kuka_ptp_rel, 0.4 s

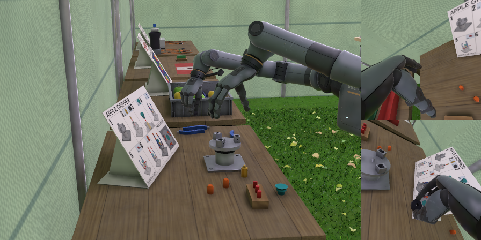R joints -3 84 17 90 105 -73 -34, 508 -548 1017, 1 0 -100, 86 51 1, 14, tips 16 24 123, 25 64 125, 6 45 65, -13 42 58. L joints 101 37 -64 74 -109 87 -123, 609 -54 1156, 0 0 -100, -100 0 0, 96, tips 17 13 122, 29 -106 123, 6 -107 125, -18 -107 121. Torso joints 624. Base. Camera 1219 1041 1510, -36 -88 -29, -92 39 -2

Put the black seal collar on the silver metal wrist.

R: PTP_REL {A1 -1.58, A2 0.35, A3 2.86, A4 14.65, A5 3.85, A6 -1.65, A7 2.14}
R: GRIP(0.0)
L: PTP_REL {A1 -0.23, A2 -0.07, A3 -0.14, A4 0.10, A5 -0.15, A6 -0.21, A7 0.14}
SET_torso({t1 2.7})
